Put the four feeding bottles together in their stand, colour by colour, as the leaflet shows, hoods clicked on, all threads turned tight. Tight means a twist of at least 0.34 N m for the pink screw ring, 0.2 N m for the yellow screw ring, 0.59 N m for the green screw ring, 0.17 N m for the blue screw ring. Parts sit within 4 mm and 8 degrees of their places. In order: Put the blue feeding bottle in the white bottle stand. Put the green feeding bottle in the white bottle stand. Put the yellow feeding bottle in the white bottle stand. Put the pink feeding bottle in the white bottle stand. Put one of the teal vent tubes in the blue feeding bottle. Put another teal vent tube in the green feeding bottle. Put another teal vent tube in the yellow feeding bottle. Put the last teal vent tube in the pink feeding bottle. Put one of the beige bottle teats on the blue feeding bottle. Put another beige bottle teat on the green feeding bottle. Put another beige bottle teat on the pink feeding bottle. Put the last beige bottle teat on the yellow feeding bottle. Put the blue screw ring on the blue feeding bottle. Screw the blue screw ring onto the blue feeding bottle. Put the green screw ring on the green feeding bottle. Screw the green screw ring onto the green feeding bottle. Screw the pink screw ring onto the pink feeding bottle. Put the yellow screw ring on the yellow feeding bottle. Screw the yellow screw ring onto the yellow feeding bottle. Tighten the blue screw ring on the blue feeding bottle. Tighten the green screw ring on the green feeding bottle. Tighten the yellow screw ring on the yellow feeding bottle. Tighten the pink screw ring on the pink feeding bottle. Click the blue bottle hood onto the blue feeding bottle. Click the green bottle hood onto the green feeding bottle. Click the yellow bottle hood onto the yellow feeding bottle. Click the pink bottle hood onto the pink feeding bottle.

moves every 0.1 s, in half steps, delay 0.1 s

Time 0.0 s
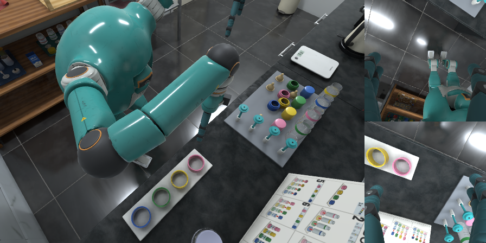C559 R524630329499600500537500593126t500425646i512574647m488574647e467584282 L551603420499600501464500407126t500575645i512426647m488426647e531567487

hold
R500492500e506508498 L498492500e510508498
R500476500500500498500e512516496 L496476500e522514496
R500458500e514510498 L498460502500500498500e526506492
R498446500498500498500e514498504 L498448502e522494488
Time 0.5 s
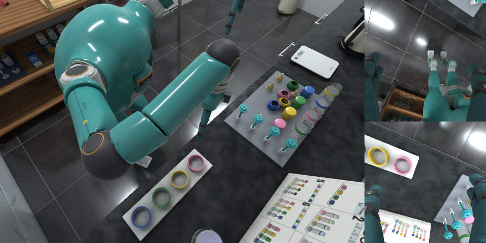C559 R524626329500600500537500593126t500425646i512574647m488574647e468585282 L551599420500600501464501407126t500575645i512426647m488426647e533569486

R498442502e512488508 L498444500498500500500e516486486
R498448502e510486512 L498450500e506476488
R500460500e506488512 L502460500e496466494
R502480498500500502500e502494512 L504478498502500502500e490464500
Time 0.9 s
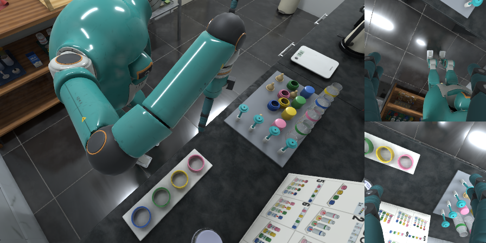C559 R524613329501600500537500593126t500425646i512574647m488574647e471583283 L551587420501600500464500407126t500575645i512426647m488426647e537566484

R504500498502500504500e506510510 L506500496
R504510500e506514504
Re506514500
R500494500 L500494500500500500500
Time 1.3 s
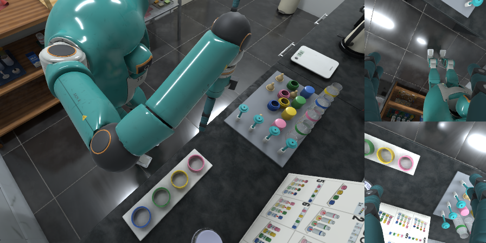C559 R524614329498600501537500593126t500425646i512574647m488574647e472585285 L552587420499600501464501407126t500575645i512426647m488426647e536561484

hold
R496498502500498498500t500503500i500497500m500497500 Lt500497500i500503500m500503500
R476506512512488500500t500512500i500489500m500489500e478502484 Lt500488500i500512500m500512500
R450512524528474500500i500489500m500489500e456514468 Lt500488500i500512500m500512500
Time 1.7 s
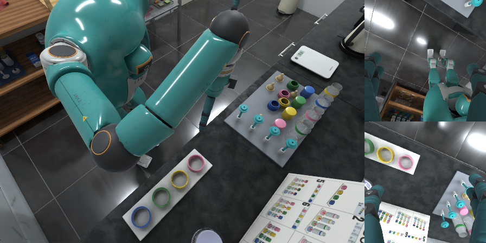C559 R523613329499600502535498594126t500427646i512571647m488571647e472585285 L552586420499600501464501407126t500573646i512429647m488429647e536561483

R430518531536468500500t500510499i500489499m500489499e442530461 Lt500490500i500511500m500511500
R416526535540468502500t500507499i500490499m500490499e434540459 Lt500493500i500511500m500511500
R406534539544472506500t500506500i500489500m500489500 Lt500494500i500511500m500511500
R400540541546478510500t500506500i500488500m500488500 Lt500495500i500511500m500511500
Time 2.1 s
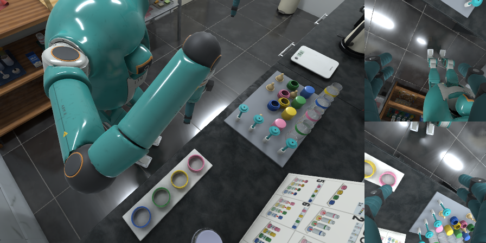C559 R507618337495596528514472595098t500441645i512556646m488556646e460590277 L552586420499600501464501407098t500559646i512444647m488444647e536561483

R398544541546486512500t500506500i500487500m500487500 Lt500494500i500511500m500511500
R398550543546496518500t500507500i500488500m500488500 Lt500493500i500511500m500511500
R402554543546508526500t500508500i500495500m500495500 Lt500492500i500511500m500511500
R412558543546518530500t500509500i500496500m500496500e392522489 Lt500491500i500511500m500511500
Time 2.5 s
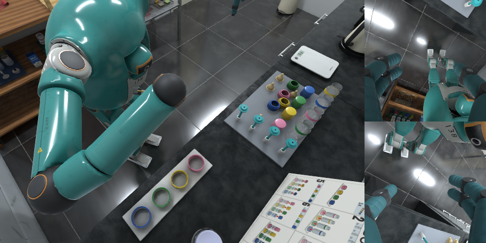C559 R485628346484580558512443581076t500448646i512542647m488542647e440601269 L552586420499600501464500407077t500552646i512458647m488458647e536561483

R424562541542530536500t500509500 Lt500491500i500505500m500505500
R434566535538540542500t500499500i500497500m500497500 Lt500491500i500505500m500505500
R446576528534550546500t500511499i500489499m500489499 Lt500491500
R458584518526556548500t500501500i500499500m500499500 Lt500498499i500503499m500503499
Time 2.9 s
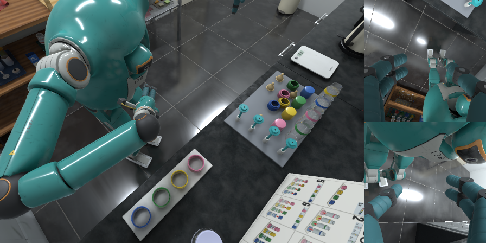C559 R469641355484553583548431553066t500455646i512538646m488538646e417604268 L552586420499600501464500407058t500541646i512466647m488466647e536561483

R462600508520562552500t500514498i500492499m500492499e432486511 Lt500488498i500511498m500511498
R462614498514568554500t500500501i500505500m500505500e436490513 Lt500498500i500501500m500501500
R458626486506572552500t500499500e440500517 Lt500488498i500506499m500506499
R452638476500574552500e440512519 Lt500501501i500495501m500495501
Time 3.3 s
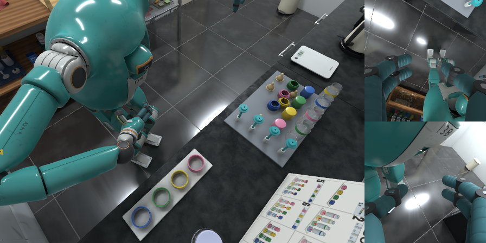C559 R461664356510539592588454510054t500464645i512535646m488535646e401603270 L552586420499600501464501407045t500533645i512472646m488472646e536561483

R444646466494574550500t500498500e436522523
R434652459488574548500e428534531 L500502502t500504501
R426650451482572542500e404544549 L502504514500496500500
R424648445478572536500e387556571 L506516530500492500500e484496534
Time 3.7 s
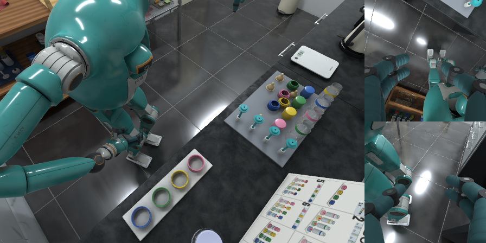C559 R446701346544556570588490453061t500461645i512539646m488539646e380611278 L552587421499600501465501406048t500533646i512468647m488468647e535562484

R427638437474572530500e385554589 L511524558500486498500e469490560
R431632429470574526500 L515540586500478500500e463508582
R443618420466574522500 L519544604498472500500e457522592
R455610416466572518500 L523554612500470500500e451528590
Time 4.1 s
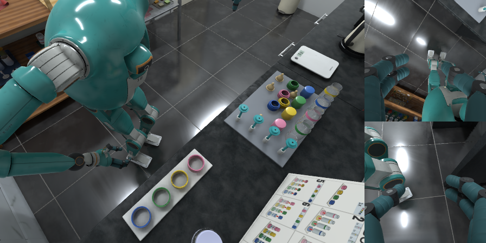C559 R432728332557575533557492418061t500461645i512539646m488539646e362621294 L554593435500600500477500403049t500533646i512468647m488468647e530561496

R467598414466572516500 L525552616500468500500
R479588416466574514500 L523552616500468500500
R491578424472574512500 L523554618500468500500
R499572438478570512500 L523554616500468500500
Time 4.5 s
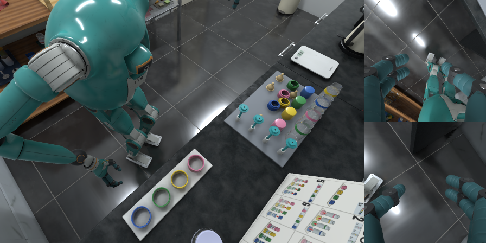C559 R424749313551584482509473404061t500461645i512539646m488539646e352636315 L558605460499600500501500400049t500533646i512468647m488468647e518568515

R510564458486566512500 L521550608502472498500
R518558478492564510500 L519544598502474498500
R526552498500556508500 L515532574500480500500
R532544514506546506500e554562546 L508520546500488500500
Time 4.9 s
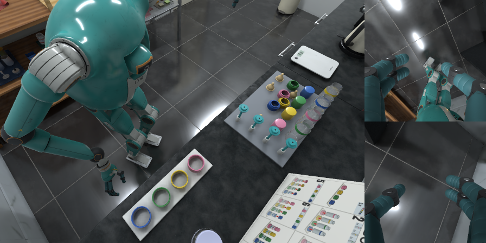C559 R424763305528585454466464413061t500461645i512539646m488539646e359654330 L562615483500600500522500402049t500533646i512468647m488468647e505571525

R524528512506528504500e536540536 L504510522
R512510506502510502500
hold
hold
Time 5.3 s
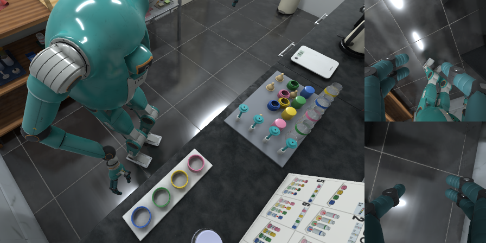C559 R427768307517586453452465419061t500461645i512539646m488539646e367663337 L563617487500600500525500403049t500533646i512468647m488468647e502572527

hold
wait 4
B501500498
B503501491
B506502481
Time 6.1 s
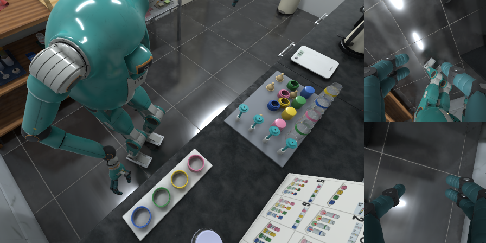C559 R427768307517586453452465419061t500461645i512539646m488539646e367663338 L563617486500600500524500403049t500533646i512468647m488468647e504572526

L502502500 B510503470
B513503460
R502500498 B516504452
B518504444
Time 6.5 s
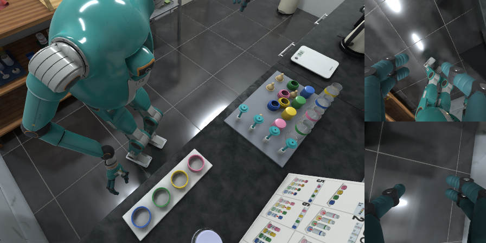C559 R423768307513586451446465424061t500461645i512539646m488539646e365663342 L573617475500600500516500401049t500533646i512468647m488468647e516572520

B521505436
B523505430
B525506426
B525506423
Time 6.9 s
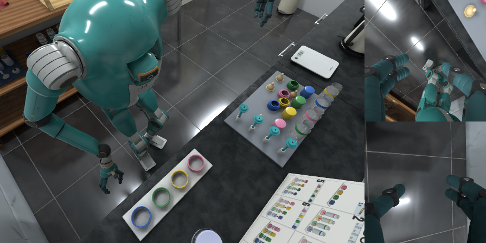C559 R412768309504586450432465435061t500461645i512539646m488539646e362663354 L592617445500600500497500400049t500533646i512468647m488468647e545572500

B525505422
B525505422
R500500500 B525506424
B524506427
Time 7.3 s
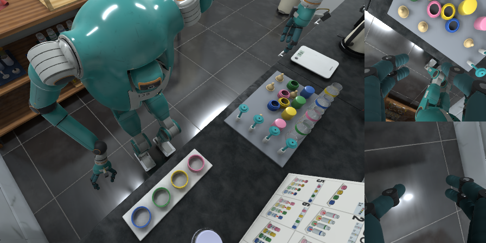C559 R400768313492586450419465453061t500461645i512539646m488539646e362663370 L607617403500600500474500404049t500533646i512468647m488468647e574572468

B523505430
B521505437
B518504444
B516504451
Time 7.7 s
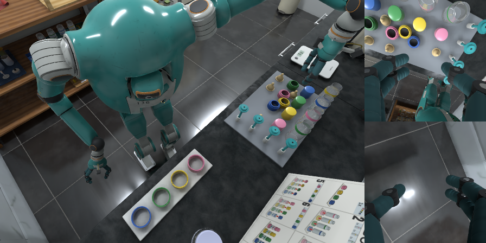C559 R391768320481586453411465472061t500461645i512539646m488539646e366663383 L612617363500600500454500411049t500533646i512468647m488468647e594572434

B513503461
B510503471
B506502481
B502501491
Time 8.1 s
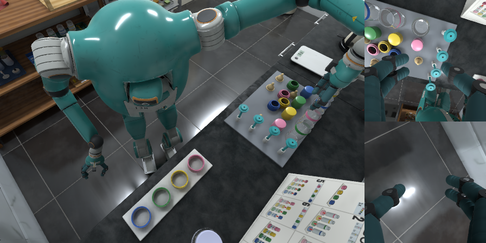C559 R386768325476586456408465483061t500461645i512539646m488539646e369663390 L611617340500600500443500418049t500533646i512468647m488468647e601572412

hold
hold
hold
hold
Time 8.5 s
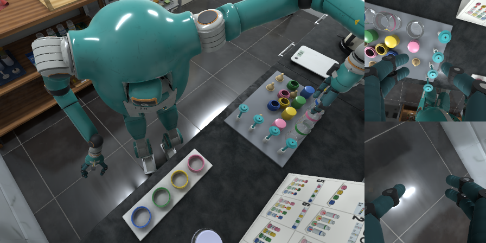C559 R385768326475586456408465485061t500461645i512539646m488539646e369663391 L610617338500600500442500419049t500533646i512468647m488468647e602572410

hold
hold
L510506506
L526514514
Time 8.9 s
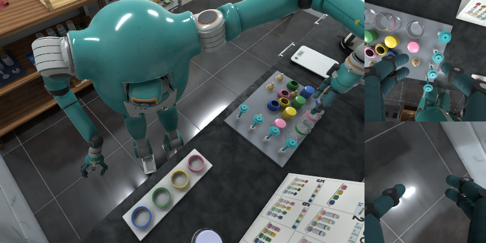C559 R385768326475586456408465485061t500461645i512539646m488539646e369663391 L610617337500600500442500419049t500533646i512468647m488468647e602572410

L548526524
L568536535
L584546543
L594550547
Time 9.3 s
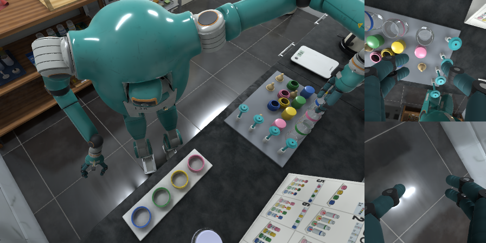C559 R385768326475586456408465485061t500461645i512539646m488539646e369663391 L622624344499600500442500419049t500533646i512468647m488468647e601572415

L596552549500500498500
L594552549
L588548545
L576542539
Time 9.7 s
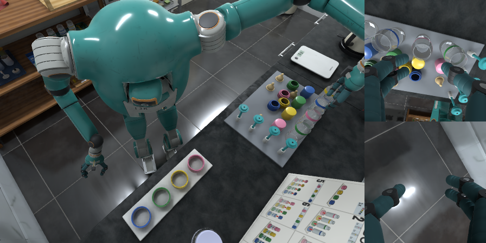C559 R385768326475586456408465485061t500461645i512539646m488539646e369663391 L643635355499600500442499419049t500533646i512468647m488468647e601573415

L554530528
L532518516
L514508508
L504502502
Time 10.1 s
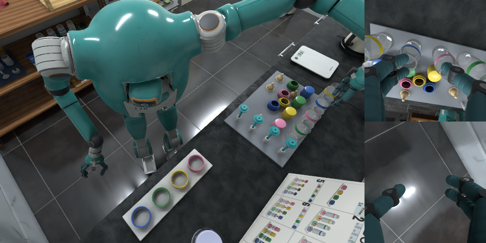C559 R385768326475586456408465485061t500461645i512539646m488539646e369663391 L653641360499600500442499419049t500533646i512468647m488468647e602574413

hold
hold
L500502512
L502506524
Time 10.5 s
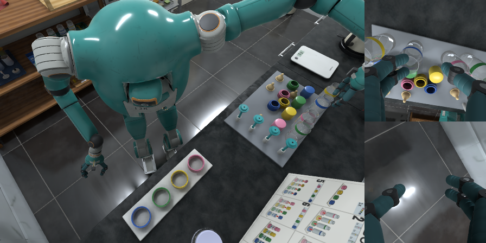C559 R385768326475586456408465485061t500461645i512539646m488539646e369663391 L653641360500600500442500419049t500533646i512468647m488468647e602574413

L504512536
L506520540
L506532530
L502540514
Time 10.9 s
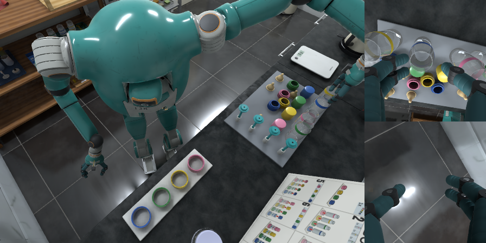C559 R385768326475586456408465485061t500461645i512539646m488539646e369663391 L654646369500600500442500419049t500533646i512468647m488468647e600573417

L500536502
L500524500
L500512500
hold
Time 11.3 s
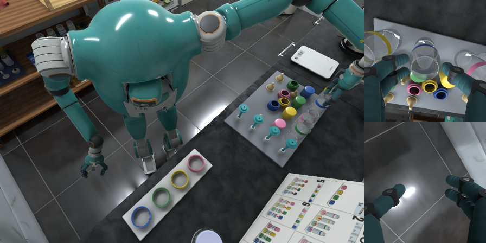C559 R385768326475586456408465485061t500461645i512539646m488539646e369663391 L655651369500600500442500419049t500533646i512468647m488468647e601574417

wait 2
Lt500494500i500505500m500505500
hold
Lt500494500i500505500m500505500
Lt500494500i500506500m500506500
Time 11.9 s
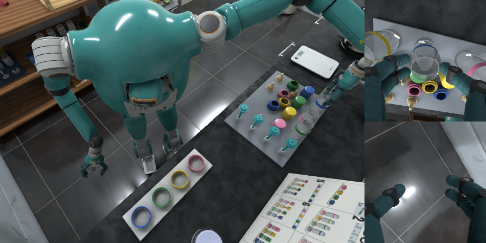C559 R385768326475586456408465485061t500461645i512539646m488539646e369663391 L655651369500600500442500419042t500529646i512471647m488471647e601574416

Lt500494500i500506500m500506500
Lt500499500i500506500m500506500
Lt500495498i500503499m500503499
Lt500489496i500506498m500506498
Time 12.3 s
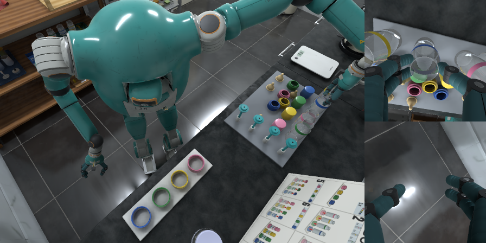C559 R385768326475586456408465485061t500461645i512539646m488539646e369663391 L655651369500600500442500419035t500527646i512475647m488475647e601574416

Lt500484495i500509497m500509497
hold
L500490500i500511497m500511497
L500476500e498504510
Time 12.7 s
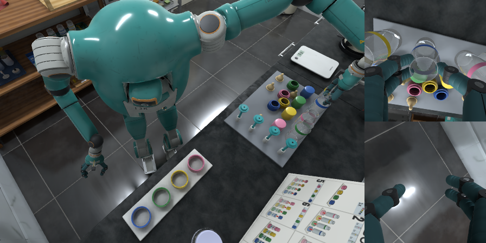C559 R385768326475586456408465485061t500461645i512539646m488539646e369663391 L655651369500600500442500419032t500524645i512475647m488475647e601574416

L498448500
L498414498
L492390498
L482376490500502500500
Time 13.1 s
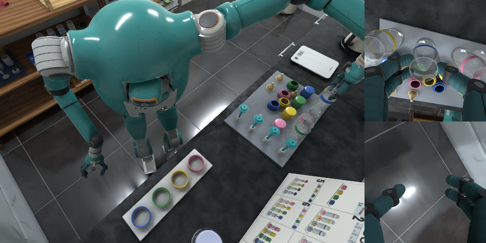C559 R385768326475586456408465485061t500461645i512539646m488539646e370663391 L654640369500600500442499419032t500524645i512475647m488475647e600573419

L470386484502504500500
L460412478502504500500
L440446467
L414476451500504502500
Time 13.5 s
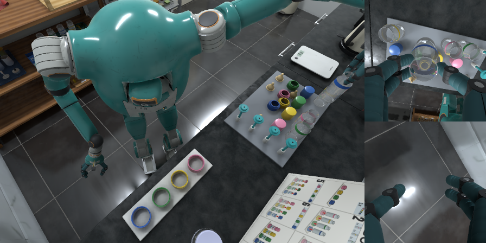C559 R385768326475586456408465485061t500461645i512539646m488539646e370663391 L648616366501600500440500420032t500524645i512475647m488475647e599572420

L393494441
L385500437500504502500
L381502435
L379502435500502502500
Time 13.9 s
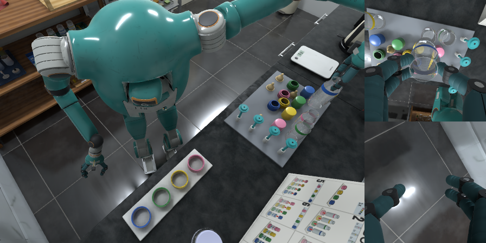C559 R385768326475586456408465485061t500461645i512539646m488539646e370663391 L627613353501600500438501422032t500524645i512475647m488475647e599571420

L379504433500504502500
L381506435
L379510433498504502500
L379510435498504502500
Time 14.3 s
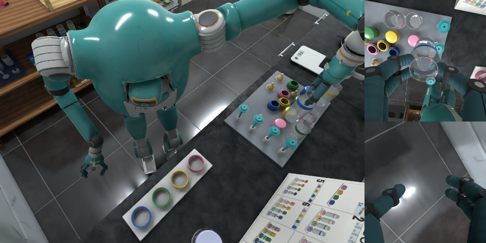C559 R385768326475586456408465485061t500461645i512539646m488539646e370663391 L598614337501600500436501423032t500524645i512475647m488475647e602571407

L379512435500504502500e509500410
L381512435e501494400
L381512435500504502500
L381512437
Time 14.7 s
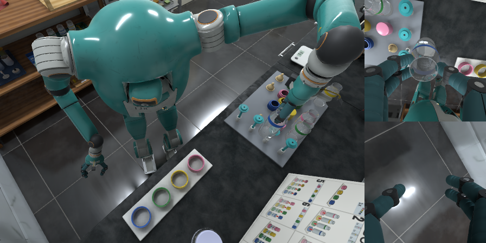C559 R385768326475586456408465485061t500461645i512539646m488539646e369663391 L575616324501600500434501425032t500524645i512475647m488475647e604571391

L381512435500504502500
L381512435e461496378
L381512437498502502500e447494384
L379512437498504502500e437496389
